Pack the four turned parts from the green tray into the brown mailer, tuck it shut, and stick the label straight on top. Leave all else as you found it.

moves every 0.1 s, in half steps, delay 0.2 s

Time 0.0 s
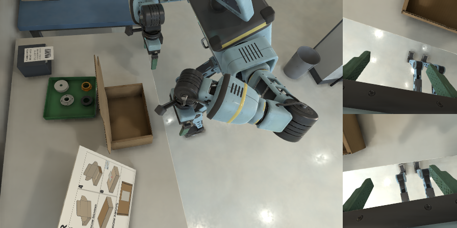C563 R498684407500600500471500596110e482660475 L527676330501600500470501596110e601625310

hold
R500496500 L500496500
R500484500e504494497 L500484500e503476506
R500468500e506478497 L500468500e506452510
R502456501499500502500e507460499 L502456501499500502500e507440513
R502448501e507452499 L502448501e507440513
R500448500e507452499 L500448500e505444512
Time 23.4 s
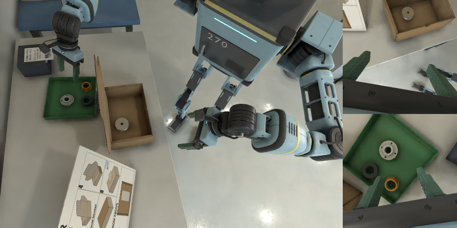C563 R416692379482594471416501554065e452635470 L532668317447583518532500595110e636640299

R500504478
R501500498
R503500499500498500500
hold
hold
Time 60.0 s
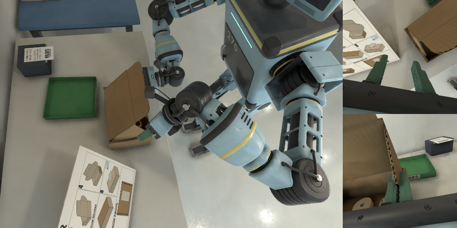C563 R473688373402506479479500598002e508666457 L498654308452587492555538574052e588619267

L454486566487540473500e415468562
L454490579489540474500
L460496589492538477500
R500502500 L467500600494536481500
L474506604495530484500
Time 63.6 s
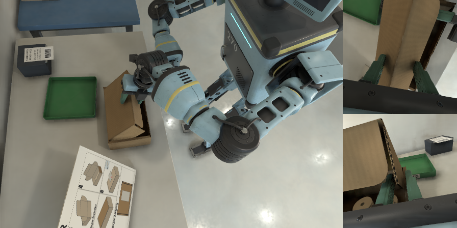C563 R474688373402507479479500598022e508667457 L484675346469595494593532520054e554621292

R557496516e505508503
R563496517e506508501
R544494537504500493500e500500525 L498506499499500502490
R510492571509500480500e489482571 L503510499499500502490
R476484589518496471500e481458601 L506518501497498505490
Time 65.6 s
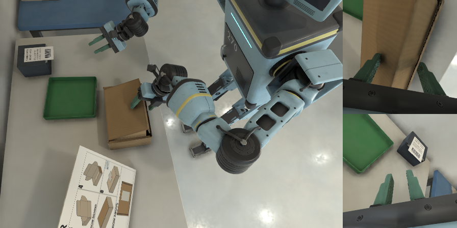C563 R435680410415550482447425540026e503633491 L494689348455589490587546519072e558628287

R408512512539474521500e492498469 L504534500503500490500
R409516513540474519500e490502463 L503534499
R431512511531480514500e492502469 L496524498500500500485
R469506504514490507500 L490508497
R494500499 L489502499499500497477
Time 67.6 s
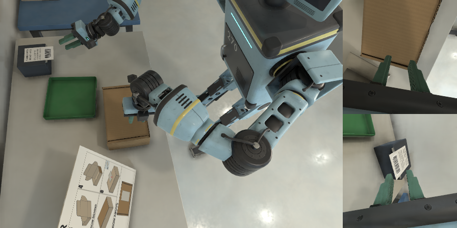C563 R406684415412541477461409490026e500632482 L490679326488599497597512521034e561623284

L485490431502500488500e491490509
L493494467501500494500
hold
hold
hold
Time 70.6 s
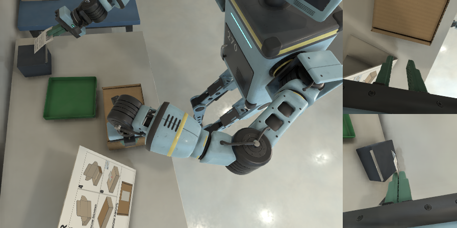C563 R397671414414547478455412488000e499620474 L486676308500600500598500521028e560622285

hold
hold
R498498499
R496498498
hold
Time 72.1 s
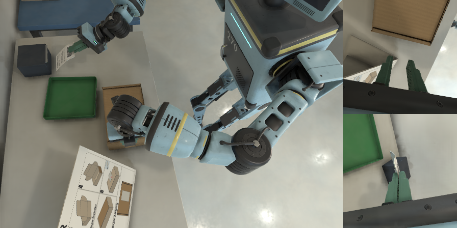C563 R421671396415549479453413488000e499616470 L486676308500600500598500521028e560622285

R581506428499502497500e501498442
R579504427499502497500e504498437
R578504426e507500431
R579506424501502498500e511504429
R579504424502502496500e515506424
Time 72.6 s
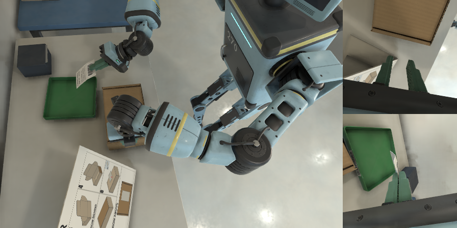C563 R446671374416551481450414489000e500614456 L486676308500600500598500521028e560622285

R579502424e520502424
R578504426
R578504426501502498500
R573502430
R547504457
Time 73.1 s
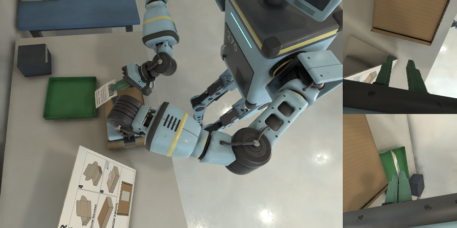C563 R465672356417553482449415489000e504616435 L486676308500600500598499521028e560622285

hold
hold
hold
hold
hold
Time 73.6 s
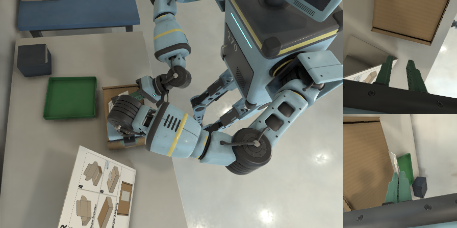C563 R478673344417553483448415489000e509618425 L486676308500600500598500521028e560622285

R499500493
R502504488498498499500
R513526493e504512488
R522550500500500500500e505520487 L497502505
R525552504 L484506539
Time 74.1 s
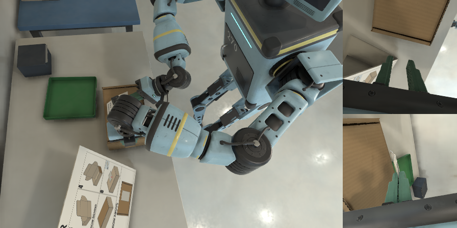C563 R478673344417553483448415489000e509619424 L486676308500600500598500521028e560622285

R520538504 L470512574
R516534504 L464516594
R518538505 L464518594e453504563
R514536503 L463520591e455504569
R511532501 L466524586499500502500e459510569
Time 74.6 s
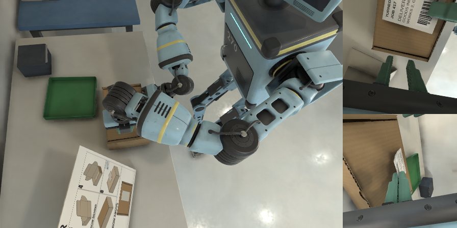C563 R483685344417553482448415489000e510624421 L481678321500600500598500521028e553624293

R504522502 L474550570
L483568550
L493564526
L498542508
L500520500
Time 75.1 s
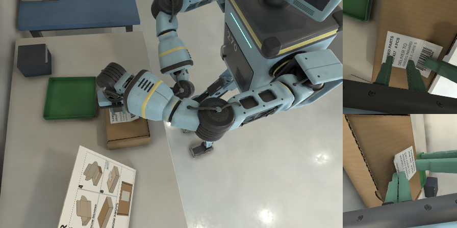C563 R485692344417553482448415489000e511628420 L473689341500600500598500521028e543629309

hold
hold
R500496500500500500514
R502490501500500500509
R528472508
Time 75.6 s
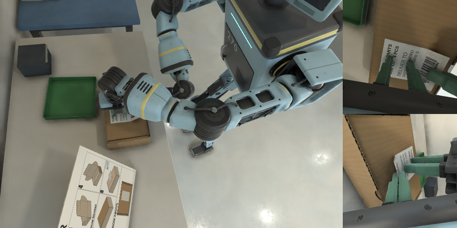C563 R485691344417553482448415489000e511628420 L472694342499600500598501521027e543632310

R555456520500500500513 L500504500
R554452544 L498496495
R523458571500500500519e477458549 L508474502
R500466586e473458565 L535474507
R494470589502502501516e473464572 L559490513e524484450
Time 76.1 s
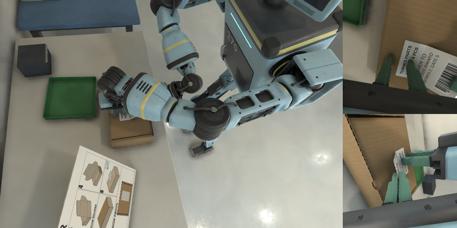C563 R493684349418554482447416489007e509624423 L473694342500600500598500521028e542632310

R492472588502502501500e476468576 L548516507
R492470588500500500514e480470580 L520532504
R491472590e486470583 L504528502
R490472583e491472577 L499510502
R494484551e497480548
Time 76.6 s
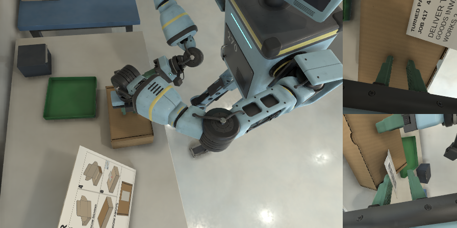C563 R492676372417553482448415489031e502614443 L482694344499600500598501521028e547631302

R498496517e499498515
hold
hold
hold
hold
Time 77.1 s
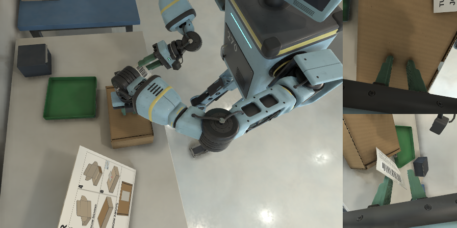C563 R491672384418554482447416489031e501610454 L482695344499600500598501521028e547631302

hold
hold
R500502500
hold
R499502502
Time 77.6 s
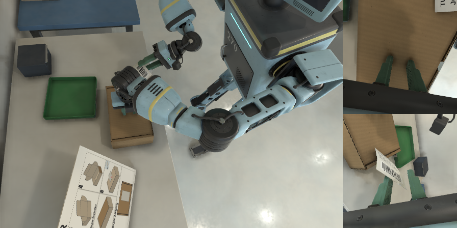C563 R491672384417553482448415489031e501610454 L482695344499600500598501521028e547631302

hold
hold
hold
L502460496
L503414490
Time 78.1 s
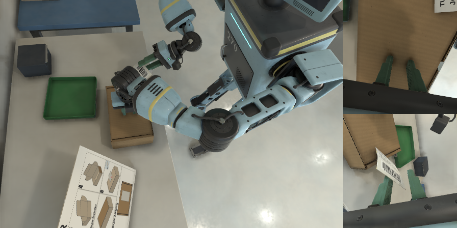C563 R491672384417553482448415489031e501610454 L482695344499600500598501521028e547631302

L505398464
L511414440e525454466
L512422425e532456460
L513430428
L508458455
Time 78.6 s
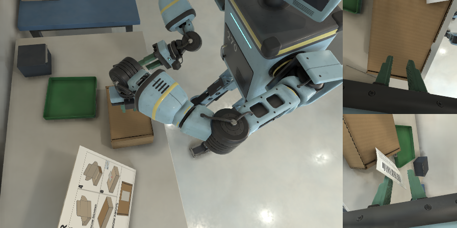C563 R491672384417553482448415489031e501610454 L483677337499600500598501521028e550622297

hold
hold
hold
hold
R501500498500500500470 L501500498
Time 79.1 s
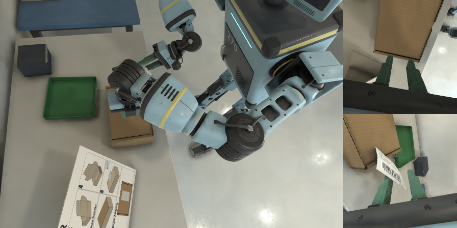C563 R491672384417553482448416489031e501610454 L485667327500600500598500521028e554617292

hold
hold
hold
hold
hold
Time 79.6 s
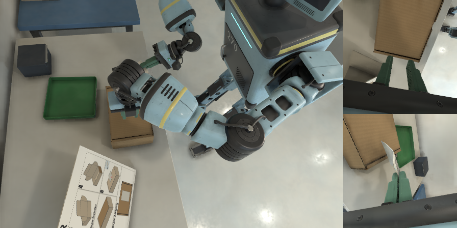C563 R491672384417553482448415489001e501610454 L485667327500600500598500521028e554617292

Re499508502
Re495524509
Re493536512
R498502495502502501500e492538503
R491500466504508502500
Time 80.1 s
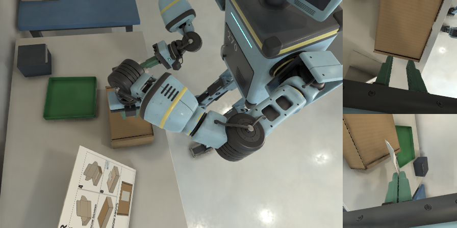C563 R491672384417553482448415489000e500612455 L485667327500600500598500521028e554617292

R483502434508514502500
R480500417512516504500
R481502415512516502500
R482502418511516501500
R482500418510516503500
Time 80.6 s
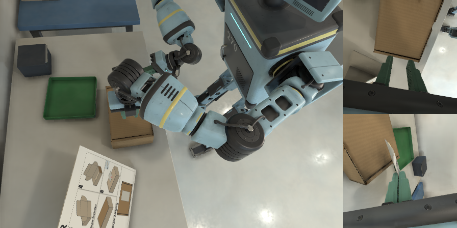C563 R488672374416553491448415489000e502619442 L485667327500600500598500521028e554617292

R482500418510516503500
R485504422510516503500e555516409
R497522453e540518437
R514540487502502501500
R518546505
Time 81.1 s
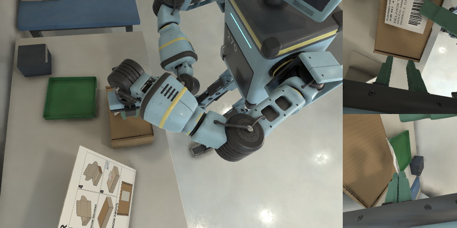C563 R483673350415551512448415489000e514624416 L485667327500600500598500521028e554617292

R520544506 L496504507
R520542504 L483528527
R520538501 L466552552
R514538503 L458566566
R509532505 L459568564500502500500
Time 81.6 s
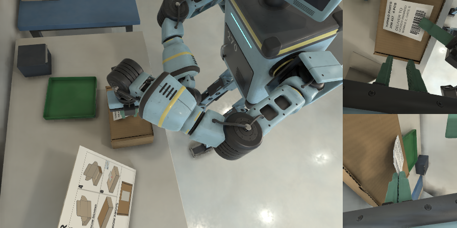C563 R487684349415551513448415489000e516631412 L484669329500600500598500521028e553619294

R504520502 L471578550e471534550
L483582536e482536538
Re501508503 L492568519e491534520
L498546508e498524508
L502524501
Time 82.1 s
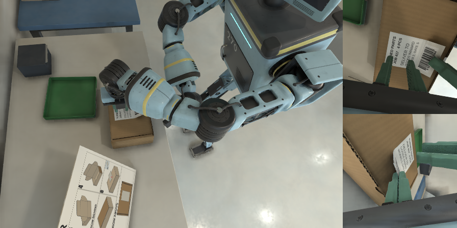C563 R490691350415551513448415489000e517635412 L475689344500600500598500520028e543628308

L501506498
hold
hold
R500500500500500500515
R500500500500500500508
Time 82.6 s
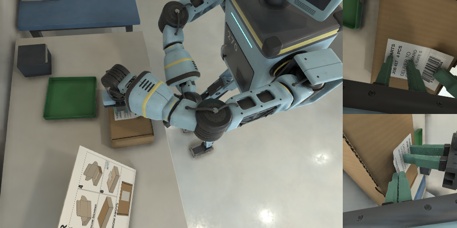C563 R490691350415551513448415489000e517636412 L475694345499600500598501520027e543631309

hold
hold
R502498501
R508492502
R519484503
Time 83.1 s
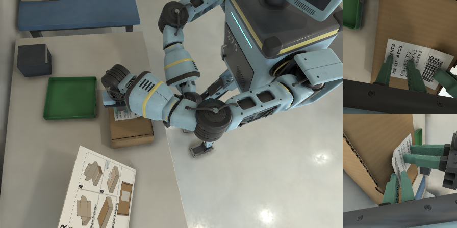C563 R490691350415551513448415489007e517636412 L475694345499600500598501520027e543631309

R531476505
R539474507
R526482507
R508494502
L500506500
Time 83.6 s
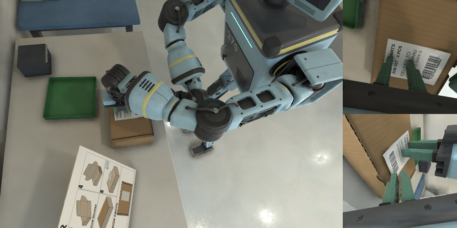C563 R496686351415551512448415489007e517634412 L475694345499600500598501520027e543631309

hold
R499498506500498500507 L500504500
R495488536496492500500 L503490499
R492476566491486500514e450454569 L511476501
R490470583489484499500e452418579 L538474509
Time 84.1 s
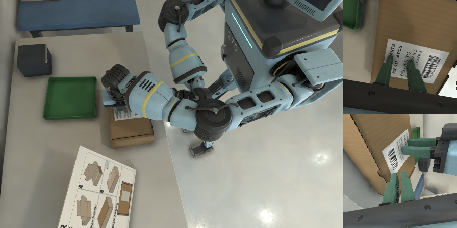C563 R498685352415551512448415488007e517633413 L475694345499600500598501520028e543631309

R493468587490484497521e465402579 L563488513
R494468585490484497500e469420588 L552514509
R494470585490484497507e472444600 L525534504
R491474586491484495500e476460610 L508530502
R490470579490486497500
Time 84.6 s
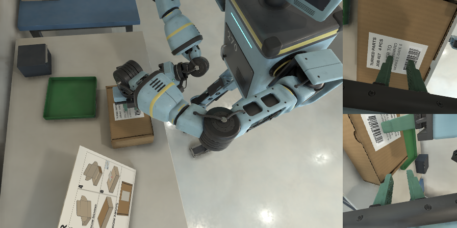C563 R495678370414552496449415489028e505615433 L484691347499600500598501520028e547629301

R496486550495490497500 L500506500
hold
hold
R499500497
hold
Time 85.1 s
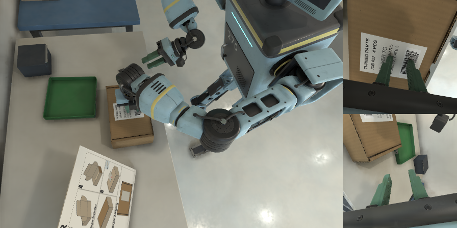C563 R494672388417553482448415488034e501608455 L485695347499600500598501520028e547631301

hold
L502460496
L503416490501500498509
L505398464
L511414440500500500508e525454461
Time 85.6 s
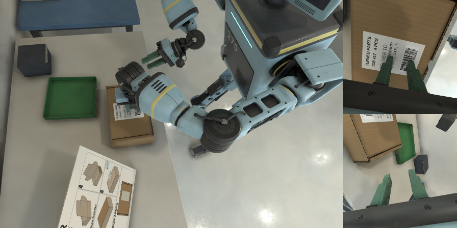C563 R494672388417553482448415488034e501608454 L486692347500600500598500520028e547630301

L512422425e531456458
L511432427e531466462
L505454455
L503490486
hold
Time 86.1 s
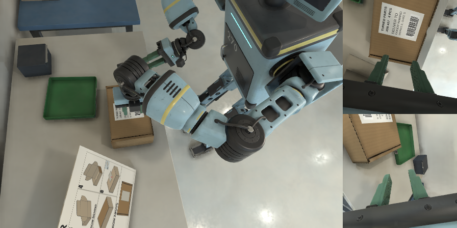C563 R494672387417553482448415488034e501608454 L488667330499600500598501521044e554617292

hold
hold
hold
hold
hold
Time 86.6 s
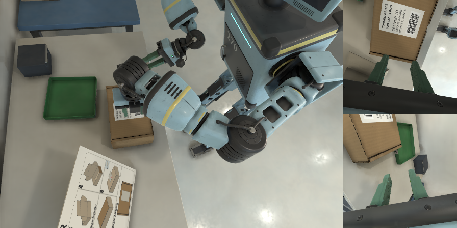C563 R494672388417553482448415489034e501608454 L488667330500600500598500520044e555617291

hold
hold
hold
hold
hold
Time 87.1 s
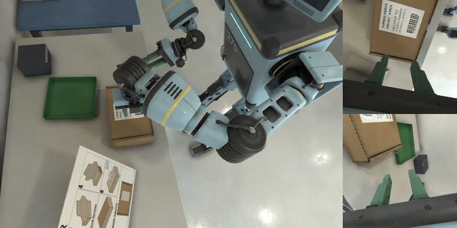C563 R494672388417553482448415489034e501608454 L488667330500600500598500520044e555617291

done
